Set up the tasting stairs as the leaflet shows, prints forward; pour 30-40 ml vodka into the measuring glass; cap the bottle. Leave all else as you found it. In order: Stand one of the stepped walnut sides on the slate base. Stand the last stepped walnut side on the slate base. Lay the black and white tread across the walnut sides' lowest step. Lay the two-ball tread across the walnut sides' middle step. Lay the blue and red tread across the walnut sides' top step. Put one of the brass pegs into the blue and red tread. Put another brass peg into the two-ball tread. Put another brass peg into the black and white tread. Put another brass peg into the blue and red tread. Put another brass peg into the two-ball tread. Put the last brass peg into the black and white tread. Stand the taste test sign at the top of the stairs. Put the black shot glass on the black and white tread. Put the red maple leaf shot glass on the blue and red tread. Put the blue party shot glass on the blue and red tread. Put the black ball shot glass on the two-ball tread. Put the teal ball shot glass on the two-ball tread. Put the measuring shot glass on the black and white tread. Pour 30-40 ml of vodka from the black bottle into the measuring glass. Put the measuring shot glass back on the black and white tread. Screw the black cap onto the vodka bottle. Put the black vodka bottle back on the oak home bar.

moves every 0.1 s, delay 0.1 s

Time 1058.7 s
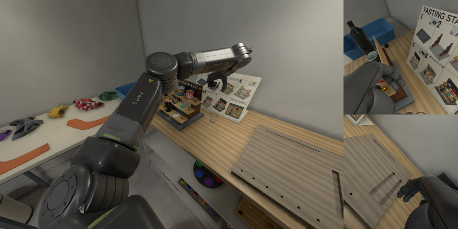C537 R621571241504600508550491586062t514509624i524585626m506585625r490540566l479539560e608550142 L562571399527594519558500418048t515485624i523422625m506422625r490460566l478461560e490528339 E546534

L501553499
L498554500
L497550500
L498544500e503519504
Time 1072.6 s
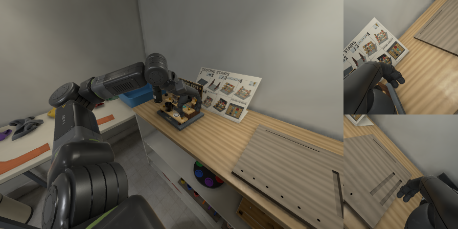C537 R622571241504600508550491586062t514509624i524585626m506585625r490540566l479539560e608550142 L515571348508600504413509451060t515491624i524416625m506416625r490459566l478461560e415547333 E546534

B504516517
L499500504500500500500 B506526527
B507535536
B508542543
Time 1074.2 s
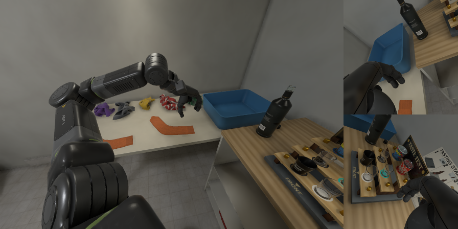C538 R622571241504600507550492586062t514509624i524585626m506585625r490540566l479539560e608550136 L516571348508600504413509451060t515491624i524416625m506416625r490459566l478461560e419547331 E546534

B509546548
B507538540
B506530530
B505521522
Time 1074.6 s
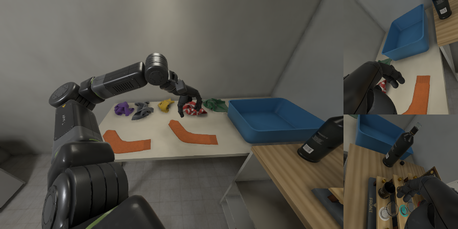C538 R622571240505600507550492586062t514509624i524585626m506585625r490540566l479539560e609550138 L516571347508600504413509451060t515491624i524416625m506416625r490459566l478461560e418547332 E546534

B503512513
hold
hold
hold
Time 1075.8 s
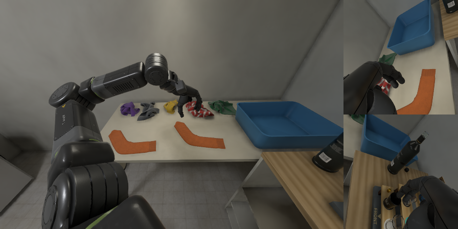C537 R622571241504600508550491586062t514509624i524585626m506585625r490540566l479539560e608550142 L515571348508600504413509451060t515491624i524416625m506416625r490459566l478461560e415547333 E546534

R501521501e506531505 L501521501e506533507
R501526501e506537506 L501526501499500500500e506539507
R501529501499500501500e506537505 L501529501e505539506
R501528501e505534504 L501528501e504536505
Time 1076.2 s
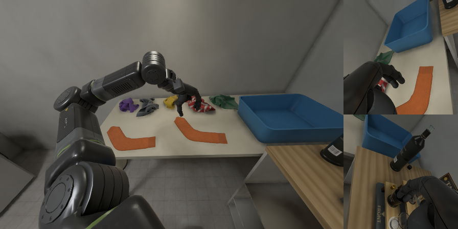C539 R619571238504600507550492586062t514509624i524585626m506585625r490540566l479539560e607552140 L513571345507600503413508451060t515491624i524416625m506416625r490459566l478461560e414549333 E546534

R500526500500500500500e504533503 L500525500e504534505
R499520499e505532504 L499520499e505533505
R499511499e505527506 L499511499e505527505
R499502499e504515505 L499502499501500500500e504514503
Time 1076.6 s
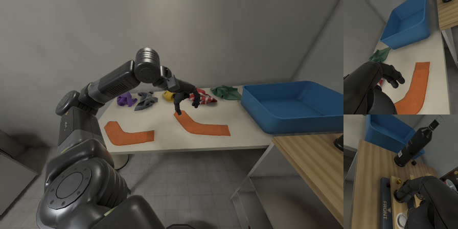C540 R615569234504600507550492586062t514509624i524585626m506585625r490540566l479539560e605554138 L508570341508600504414508450060t515491624i524416625m506416625r490459566l478461560e411553330 E546534

Re501505502 Le502504502
hold
R499501500500500500500
hold
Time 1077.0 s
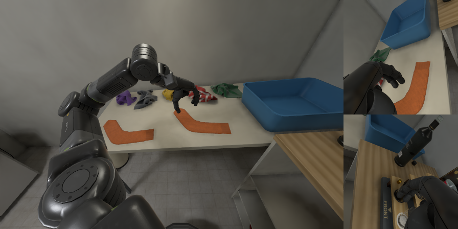C541 R614568234504600507550492586062t514509624i524585626m506585625r490540566l479539560e606557139 L507568340508600505414509450060t515491624i524416625m506416625r490459566l478461560e411555331 E546534

E496498
E479492
E450482
E416469
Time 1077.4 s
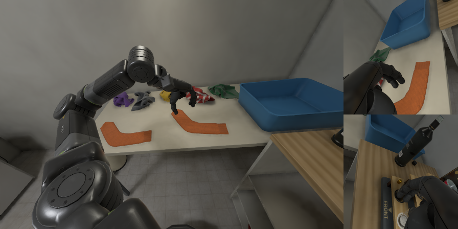C540 R613568238504600508546492588062t514509624i524585626m506585625r490540566l479539560e609557143 L502569340507600505416509447060t515491624i524416625m506416625r490459566l478461560e407555326 E543534

E385458
E364451
E355447
E359449
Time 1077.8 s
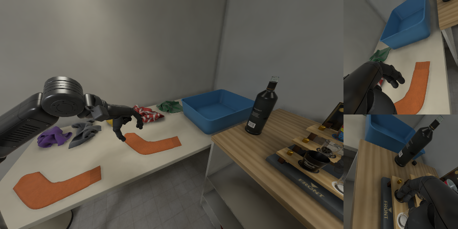C532 R595572288500600508501492600062t514509624i524585626m506585625r490540566l479539560e635560201 L450572327504600508450509414060t515491624i524416625m506416625r490459566l478461560e371559271 E516524

E376455
E405465
E441478
hold
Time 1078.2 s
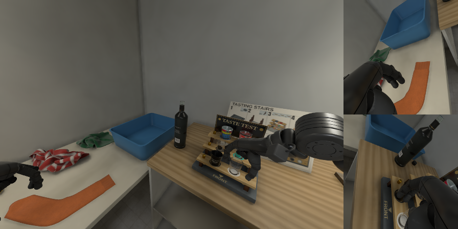C521 R553576325496600507452491587062t514509624i524585626m506585625r490540566l479539560e630565269 L407576290500600509498509400060t515491624i524416625m506416625r490459566l478461560e365563202 E487513

hold
hold
hold
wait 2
R488492510509497507500
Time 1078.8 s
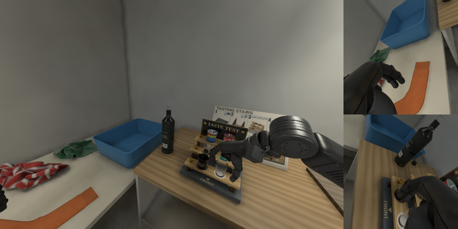C520 R546577329495600507447492584062t514509624i524585626m506585625r490540566l479539560e627566278 L403577283500600509504509400060t515491624i524416625m506416625r490459566l478461560e367564194 E483511

R476485519517495514500
R471481523520493517500
R470482524521493517500
R470482525521493517500
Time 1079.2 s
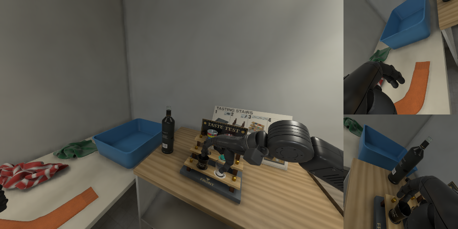C520 R538572336479595524445468577062t514509624i524585626m506585625r490540566l479539560e627566277 L403577283500600509504509400060t515491624i524416625m506416625r490459566l478461560e367564194 E483511

R469483525521493518500
R469483525521494518500
R470483525522494518500
R470483525521493518500
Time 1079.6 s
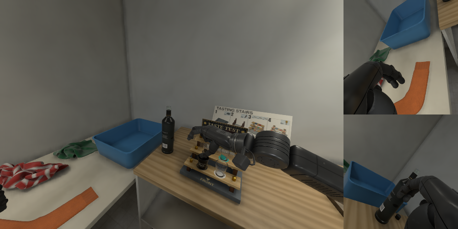C520 R524564347455576547450435558062t514509624i524585626m506585625r490540566l479539560e626570279 L403577283500600509504509400060t515491624i524416625m506416625r490459566l478461560e367564194 E483511

R471485524520493516500
R481491515513496511500
R493496506
hold
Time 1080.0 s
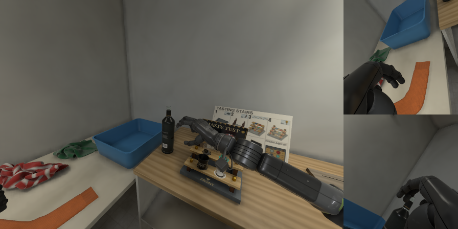C520 R513558356437552558462414535062t514509624i524585626m506585625r490540566l479539560e619580287 L403577283500600509504509400060t515491624i524416625m506416625r490459566l478461560e367564193 E483511

R500498499
hold
R499499500502500499500
R499496500505499498500
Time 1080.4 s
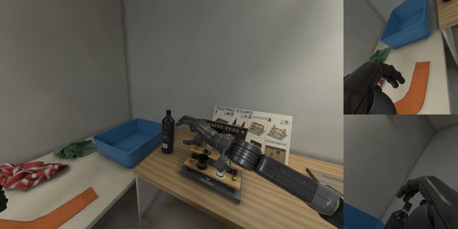C520 R513557356436550559463414534062t514509624i524585626m506585625r490540566l479539560e619581288 L403577283500600509504509400060t515491624i524416625m506416625r490459566l478461560e367564194 E483511

R497492499510499496500
R495488498515499494500
R493485497520498492500
R491482497525498490500e497494506
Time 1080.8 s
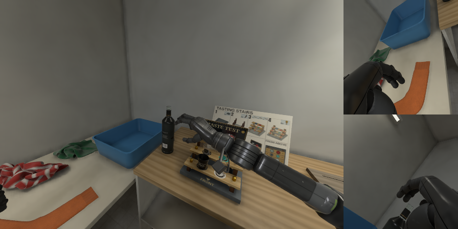C520 R511555356438545564458412522062t514509624i524585626m506585625r490540566l479539560e618581289 L403577283500600509504509400060t515491624i524416625m506416625r490459566l478461560e367564194 E483511

R488479495531498488500e495493508
R485477491536498486500
R483476488540498484500
R482477485545498482500
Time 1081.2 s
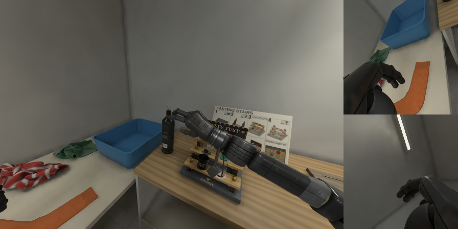C520 R506546354442524578444419483062t514509624i524585626m506585625r490540566l479539560e616579292 L403577283500600509504509400060t515491624i524416625m506416625r490459566l478461560e367564194 E483511

R479478482549498480500
R477481478553498479500
R475485475557497477500
R474492473560497476500
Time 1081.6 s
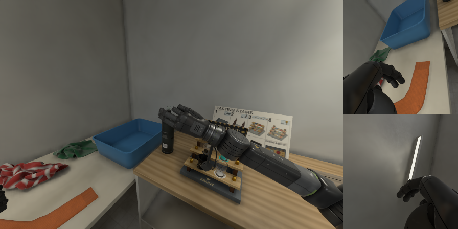C520 R498535347442483579428467439062t514509624i524585626m506585625r490540566l479539560e612574297 L403577283500600509504509400060t515491624i524416625m506416625r490459566l478461560e367564194 E483511

R474498473562497475500
R475507474564496474500
R478514478566494472500e489478510
R482522483566493470500e489473508
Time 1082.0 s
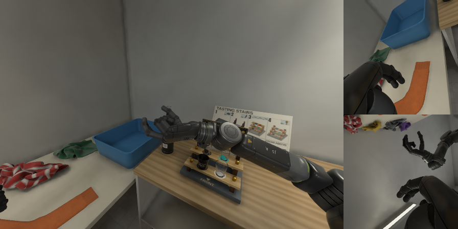C520 R486533335426449543434550444062t514509624i524585626m506585625r490540566l479539560e608567301 L403577283500600509504509400060t515491624i524416625m506416625r490459566l478461560e367564194 E483511

R488527492565492469500e490471506
R495530500564491467500e490470504
R503531511561491465500e492471502
R511529520559491462500e491469500
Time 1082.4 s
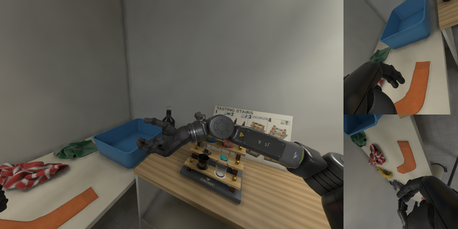C520 R480545328405472490471595514062t514509624i524585626m506585625r490540566l479539560e604556304 L403577283500600509504509400060t515491624i524416625m506416625r490459566l478461560e367564194 E483511

R520524529555492460500e490469499
R528515536552493459500e492471497
R535506540547495458500e493471495
R540497541542497458500e493472494
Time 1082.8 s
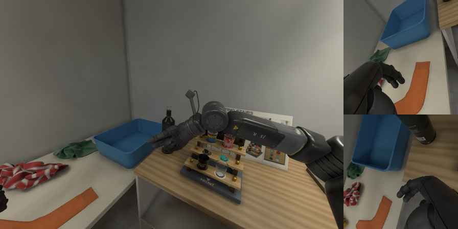C520 R487559340411541482510558581062t515509624i524585626m506585625r490540566l479539560e601544303 L403577283500600509504509400060t515491624i524416625m506416625r490459566l478461560e367564194 E483511

R543487539536500460500e494473492
R545480536532502461500e495475491
R545473531528504463500e495477491
R544468525524506466500
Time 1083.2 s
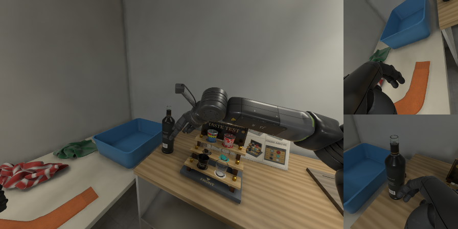C520 R506556358450585516524496597062t515509624i524585626m506585625r490540566l479539560e598533300 L403577283500600509504509400060t515491624i524416625m506416625r490459566l478461560e367564193 E483511

R540467519520507471500
R536468514517507475500
R530471509513507479500
R524476505510506483500
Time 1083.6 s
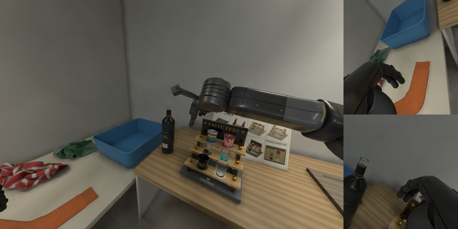C520 R525543368492588546522457587062t515509624i524585626m506585625r490540566l479539560e597526297 L403577283500600509504509400060t515491624i524416625m506416625r490459566l478461560e367564194 E483511

R518481503507505488500
R512487501505503493500
R507493500503502496500
hold
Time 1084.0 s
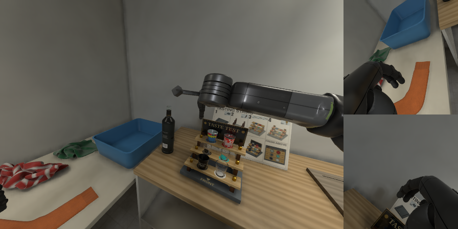C520 R534535370511582555518443580062t515509624i524585626m506585625r490540566l479539560e597523295 L403577283500600509504509400060t515491624i524416625m506416625r490459566l478461560e367564194 E483511

hold
hold
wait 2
R501500501
hold
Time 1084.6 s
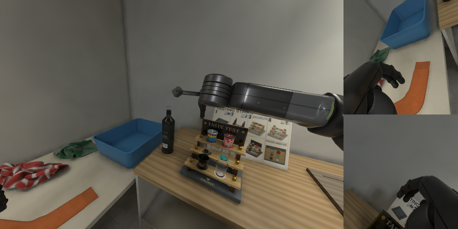C520 R534535371513582556518442580062t515509624i524585626m506585625r490540566l479539560e597522294 L403577283500600509504509400060t515491624i524416625m506416625r490459566l478461560e367564194 E483511

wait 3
Rt500498500i499503500m500501500r500500501
Rt500491501i499510501m499506501r500498512l501499504
Rt500484500i498515500m499514501r498512541l501500525
Rt501482498i498514499m498518500r497539554l497523546
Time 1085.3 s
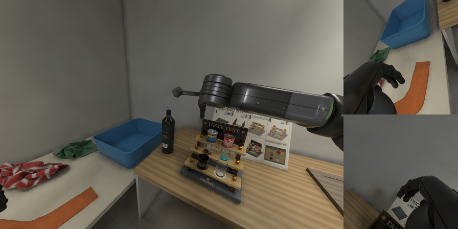C520 R534535371513582556518442580067t514506625i523589626m506587625r490539569l479539561e597522295 L403577283500600509504509400060t515491624i524416625m506416625r490459566l478461560e367564194 E483511

Ri498510498m498515499r496565542l492558540
Ri499506498r499550518l492560520
Rr501527501l495542499
Rt500499500r501513497l500518493
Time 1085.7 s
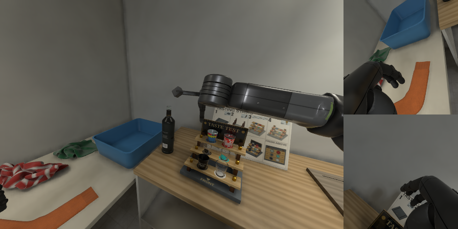C520 R534535371513582556518442580096t515489623i521604625m504605625r487594624l473586609e597522295 L403577283500600509504509400060t515491624i524416625m506416625r490459566l478461560e367564194 E483511

Rl500508496
hold
hold
hold
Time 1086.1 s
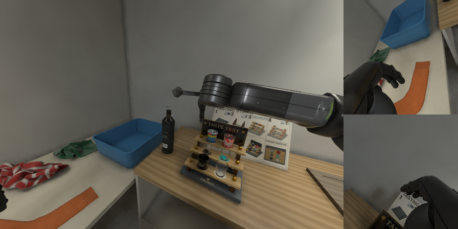C520 R534535371513582556518442580096t515488623i521603625m504606625r488607621l472603603e597522295 L403577283500600509504509400060t515491624i524416625m506416625r490459566l478461560e367564194 E483511

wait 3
R500501500500501502500t500504501i500501500m500499500r500499500 L501496500
R493509503504504510500t500505501i499500500r500495500l501497502 L502480500
R486518506509507519500t500509502i500498500m500498500 L503462501
R481524508511508524500t500501500m500498500r500498500l500499501 L503452502
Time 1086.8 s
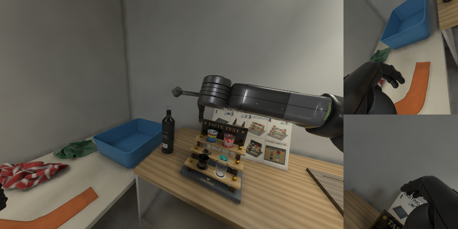C520 R533536372510581558523442578096t515491624i521604625m504606625r488605621l472604602e596523296 L403574284500600509504509400060t515491624i524416625m506416625r490459566l478461560e367564196 E483511

R481524508511509524500m500496500r500499500l500499501 L504455502
R481524508511509524500 L503471500
R481524507511509524500t500499500
R481525507511509525500
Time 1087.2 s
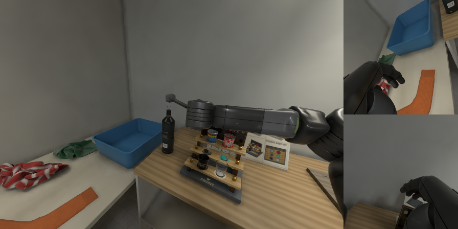C520 R524546375491571570552444564094t515493624i521601625m504602625r488602621l472601604e591529302 L404557284500600509504509400060t515491624i524416625m506416625r490459566l478461560e366560208 E483511

R480524507512509525500e476516519
R481525508511509525500e475514517
R480525507511509525500e470509515
R480525507511509525500e467506513
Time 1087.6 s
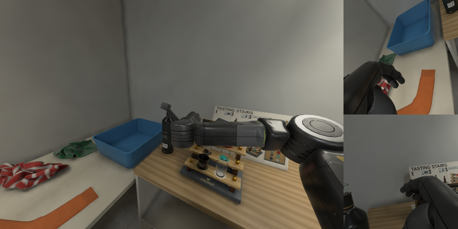C520 R515556379479554582577458548094t515492624i521601625m504601625r488602621l472601604e582535310 L404557284500600509504509400060t515491624i524416625m506416625r490459566l478461560e367560208 E483511

R480525507511509524500e462503511
R480525508511509524500e461505510
R480525508511509524500e460508509
R483525511509507520500e463509507
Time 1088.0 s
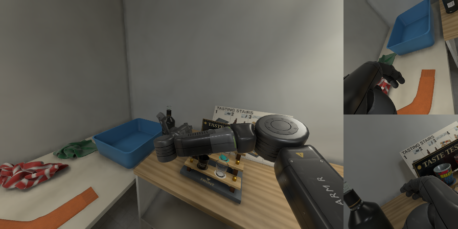C520 R506567383475532591593482532094t515492624i521601625m504601625r488602621l472601604e567538315 L404557284500600509504509400060t515491624i524416625m506416625r490459566l478461560e367560208 E483511

R488522512506505513500e471508504
R495514508503503507500
hold
hold
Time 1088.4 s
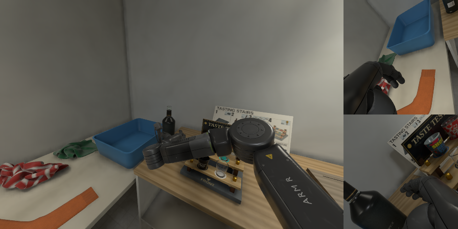C520 R500575388477517596597500523094t515492624i521601625m504601625r488602621l472601604e555541317 L404558284500600509504509400060t515491624i524416625m506416625r490459566l478461560e367560208 E483511

hold
hold
hold
hold
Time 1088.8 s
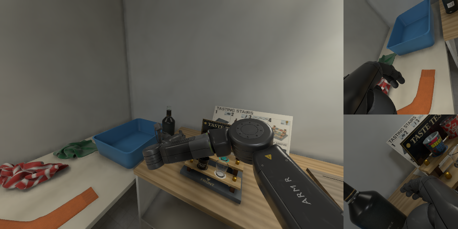C520 R500575388477517596597500523094t515492624i521601625m504601625r488602621l472601604e555541317 L404557284500600509504509400060t515491624i524416625m506416625r490459566l478461560e367560208 E483511

R501498500 L502498499
hold
hold
hold
R500503508
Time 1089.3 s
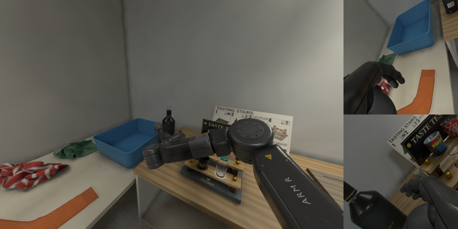C520 R500575388477518596597500523094t515492624i521601625m504601625r488602621l472601604e555541317 L404557284500600509504509400060t515491624i524416625m506416625r490459566l478461560e367560208 E483511

R498507517
R497509521
R497508521
R496508520
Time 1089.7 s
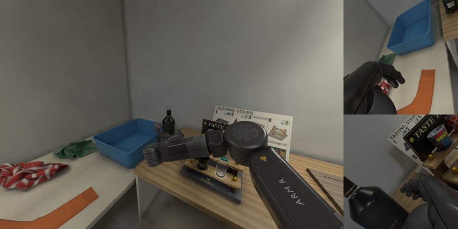C520 R499578394477517596597500523094t515492624i521601625m504601625r488602621l472601604e552544318 L404557284500600509504509400060t515491624i524416625m506416625r490459566l478461560e367560208 E483511

R497507520
R497508519
R497507518
R498506515
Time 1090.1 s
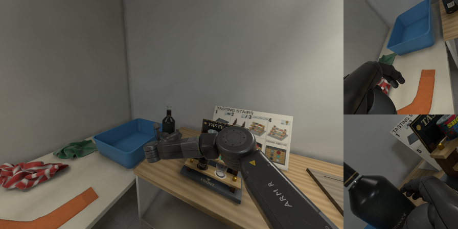C520 R497581403477517596597500523094t515492624i521601625m504601625r488602621l472601604e547549319 L404557284500600509504509400060t515491624i524416625m506416625r490459566l478461560e367560208 E483511

R499504512
R500503507
hold
hold
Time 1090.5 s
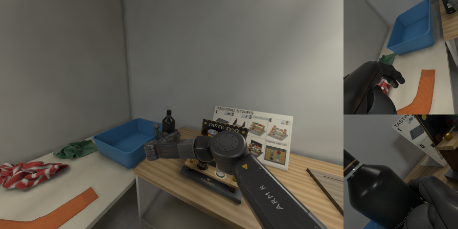C520 R496584408477517596597500523094t515492624i521601625m504601625r488602621l472601604e544552319 L404557284500600509504509400060t515491624i524416625m506416625r490459566l478461560e367560208 E483511

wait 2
Rt500503500i500496500m500497500r500496500
Rt500506500i500494500m500495500r500494500l500498501
Ri500494500m500495500
Rt500505500i500494500m500495500r500494500
